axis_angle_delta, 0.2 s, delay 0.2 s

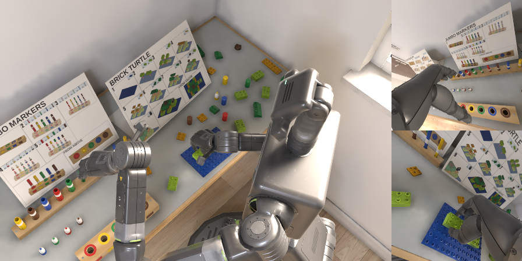R 277 -168 54, -1 -1 -100, 88 -47 0, 15, tips 15 25 124, 15 65 125, 6 45 63, -11 42 56, -22 42 51. L 469 137 335, 0 0 -100, -100 0 0, 96, tips 15 12 123, 21 -106 124, 4 -106 125, -13 -107 122, -28 -104 102. Base. Camera 92 596 1455, 14 -51 -85, -95 -32 4

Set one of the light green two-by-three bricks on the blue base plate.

right position: -0.1 0.1 -2.3; rotation: 0.74 -0.66 -0.11 0.4; gripper: 0.0; thumb: 0.3 3.1 -1.2; index: 0.6 -3.0 -1.2; middle: 0.0 0.0 0.0; ring: 0.0 0.0 0.0; little: 0.0 0.0 0.0
base: 0.0 0.0 0.0
